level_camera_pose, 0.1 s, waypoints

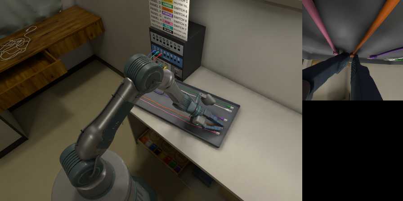R 284 899 543, 80 53 -28, 44 -20 88, 10. Base. Camera 1681, -7 77 64, 100 9 0
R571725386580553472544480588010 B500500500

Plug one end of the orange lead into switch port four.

R571721386580553472544481588007
